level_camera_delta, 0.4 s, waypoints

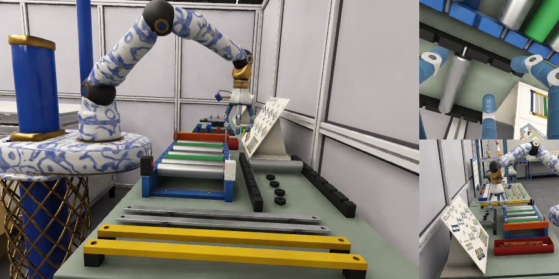R 114 136 940, 0 100 -2, 15 2 99, 74, tips 0 -60 147, 32 19 147, -33 19 147. Base. Camera 286, 1 19 98, 100 -4 0

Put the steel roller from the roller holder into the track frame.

R637569469503488499501t500499500i500500500m500500500 B500500500
